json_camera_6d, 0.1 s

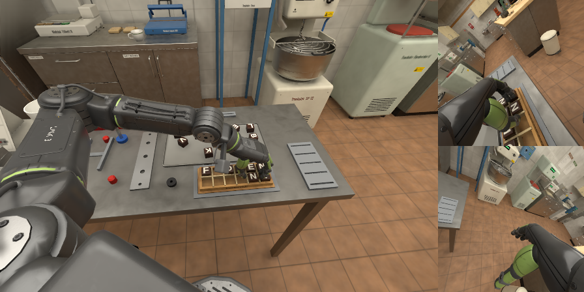R 533 49 149, 0 69 73, 45 -65 62, 96, tips 15 -12 123, 21 106 124, 4 106 125, -13 107 122, -28 104 102. L 101 83 537, 10 68 72, -99 13 1, 37, tips 15 -21 124, 24 -73 126, 6 -72 125, -10 -41 64, -21 -39 58. Base. Head 27 47. Camera 490, 0 -69 -73
{"right": {"position": [0.533, 0.049, 0.149], "rotation": [-0.895, -0.325, 0.306, 0.447, -0.648, 0.616], "gripper": 0.096, "thumb": [0.015, -0.012, 0.123], "index": [0.021, 0.106, 0.124], "middle": [0.004, 0.106, 0.125], "ring": [-0.013, 0.107, 0.122], "little": [-0.028, 0.104, 0.102]}, "left": {"position": [0.101, 0.083, 0.537], "rotation": [0.088, 0.719, -0.689, -0.991, 0.134, 0.013], "gripper": 0.037, "thumb": [0.015, -0.021, 0.124], "index": [0.024, -0.073, 0.126], "middle": [0.006, -0.072, 0.125], "ring": [-0.010, -0.041, 0.064], "little": [-0.021, -0.039, 0.058]}, "base": [0.000, 0.000, 0.000], "head": [0.463, 0.812]}

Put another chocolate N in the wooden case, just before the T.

{"right": {"position": [0.533, 0.048, 0.149], "rotation": [-0.895, -0.325, 0.307, 0.447, -0.649, 0.616], "gripper": 0.096, "thumb": [0.015, -0.012, 0.123], "index": [0.021, 0.106, 0.124], "middle": [0.004, 0.106, 0.125], "ring": [-0.013, 0.107, 0.122], "little": [-0.028, 0.104, 0.102]}, "left": {"position": [0.101, 0.078, 0.533], "rotation": [0.088, 0.719, -0.689, -0.991, 0.134, 0.014], "gripper": 0.037, "thumb": [0.015, -0.020, 0.124], "index": [0.024, -0.072, 0.126], "middle": [0.006, -0.073, 0.126], "ring": [-0.010, -0.041, 0.065], "little": [-0.021, -0.039, 0.059]}, "base": [0.000, 0.000, 0.000], "head": [0.463, 0.812]}
